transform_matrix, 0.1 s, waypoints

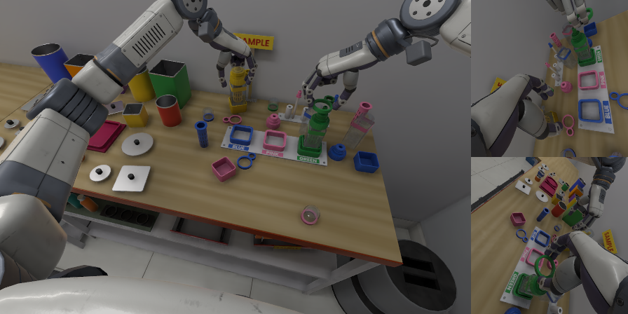R 576 -92 213, 0 0 -100, 8 100 0, 41, tips 15 18 124, 23 74 125, 6 73 125, -10 42 56, -22 41 51. L 650 139 193, 1 0 -100, -50 87 0, 54, tips 15 -12 124, 23 -81 125, 7 -81 125, -10 -40 66, -21 -39 60. Base. Camera 123 17 530, 60 14 -79, 23 -97 0
right matrix: -0.997 0.082 -0.001 0.576 0.082 0.997 0.005 -0.092 0.001 0.005 -1.000 0.213; gripper: 0.041; thumb: 0.015 0.018 0.124; index: 0.023 0.074 0.125; middle: 0.006 0.073 0.125; ring: -0.010 0.042 0.056; little: -0.022 0.041 0.051
left matrix: -0.867 -0.499 0.005 0.650 -0.499 0.867 0.002 0.139 -0.005 -0.001 -1.000 0.193; gripper: 0.054; thumb: 0.015 -0.012 0.124; index: 0.023 -0.081 0.125; middle: 0.007 -0.081 0.125; ring: -0.010 -0.040 0.066; little: -0.021 -0.039 0.060
base: 0.000 0.000 0.000

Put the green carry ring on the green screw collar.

right matrix: -0.996 -0.093 -0.002 0.593 -0.093 0.996 0.005 -0.100 0.001 0.005 -1.000 0.221; gripper: 0.026; thumb: 0.016 0.027 0.123; index: 0.023 0.069 0.124; middle: 0.006 0.069 0.124; ring: -0.010 0.041 0.057; little: -0.021 0.040 0.052
left matrix: -0.860 -0.510 0.006 0.650 -0.510 0.860 -0.002 0.139 -0.004 -0.005 -1.000 0.193; index: 0.024 -0.082 0.125; middle: 0.007 -0.082 0.125; ring: -0.010 -0.040 0.065; little: -0.021 -0.039 0.059
